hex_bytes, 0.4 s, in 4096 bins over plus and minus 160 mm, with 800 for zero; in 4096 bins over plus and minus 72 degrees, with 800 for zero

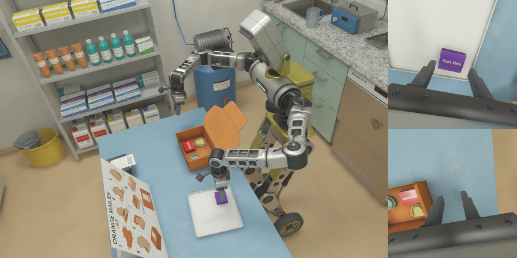R -210 1023 1315, -16 99 -5, -31 0 95, 35. L -12 1101 825, 0 100 0, -15 0 99, 67. Base. Camera 1165, -8 66 75, 99 11 0

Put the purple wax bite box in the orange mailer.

800800800800800800ADB7F57F891980080080F52B800800800
